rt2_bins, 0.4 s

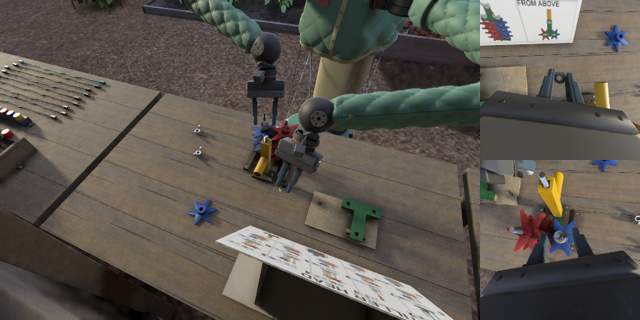R 736 163 147, 42 37 -83, 66 -75 0, 47. L 853 343 100, 56 6 -83, 10 -99 0, 22. Camera 1178 544 698, -40 -47 -79, -71 70 -6

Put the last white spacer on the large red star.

0 115 116 148 128 128 128 147 83 93 177 128 129 120 254
